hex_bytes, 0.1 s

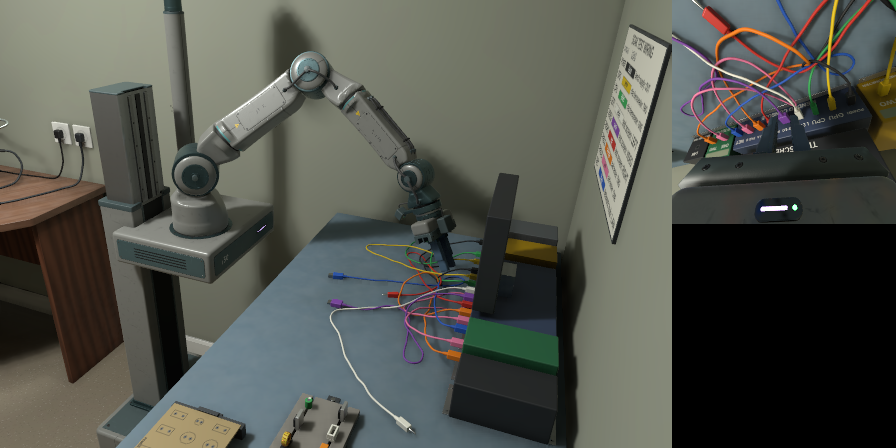R 282 608 1083, 37 87 -32, 66 0 75, 18. Base. Camera 710, 1 43 90, 100 -3 0

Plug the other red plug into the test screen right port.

83E7AE7DC8C8819974D6B800800800
